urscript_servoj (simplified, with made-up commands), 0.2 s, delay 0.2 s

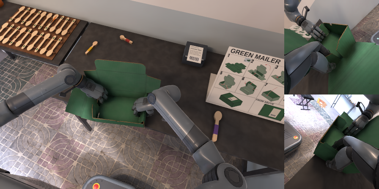R joints 46 48 -59 95 93 -62 -57, 539 -84 811, 1 -4 -100, -19 98 -4, 26, tips 17 29 123, 26 71 125, 6 72 124, -15 73 121. L joints 23 47 -33 101 83 -65 -64, 544 153 807, 12 -7 -99, 3 100 -6, 0, tips 17 -39 122, 24 -54 125, 6 -51 124, -13 -49 120. Torso joints 668. Base. Camera 210 -183 1659, 45 15 -88, 32 -95 0
right: servoj([0.8102, 0.8309, -1.0242, 1.6635, 1.6145, -1.0806, -1.0028])
right: rq_move(185)
right: set_thumb([0.017, 0.029, 0.123])
right: set_index([0.026, 0.071, 0.125])
right: set_middle([0.006, 0.072, 0.124])
right: set_ring([-0.015, 0.073, 0.121])
left: servoj([0.4041, 0.8183, -0.5749, 1.7545, 1.4506, -1.1368, -1.1131])
left: rq_move(255)
left: set_thumb([0.017, -0.039, 0.122])
left: set_index([0.024, -0.054, 0.125])
left: set_middle([0.006, -0.051, 0.124])
left: set_ring([-0.013, -0.049, 0.120])
set_torso([0.668])
set_base([0.000, 0.000, 0.0000])

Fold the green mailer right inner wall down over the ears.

right: servoj([0.7476, 0.8351, -0.9302, 1.5761, 1.8199, -1.0806, -1.2091])
right: rq_move(251)
right: set_thumb([0.018, 0.039, 0.120])
right: set_index([0.025, 0.062, 0.123])
right: set_middle([0.006, 0.066, 0.123])
right: set_ring([-0.015, 0.072, 0.121])
left: servoj([0.4086, 0.8067, -0.5860, 1.7229, 1.4538, -1.1407, -1.1300])
left: set_thumb([0.019, -0.054, 0.117])
left: set_index([0.023, -0.043, 0.120])
left: set_middle([0.006, -0.047, 0.122])
left: set_ring([-0.013, -0.049, 0.119])
set_base([0.000, 0.000, 0.0001])
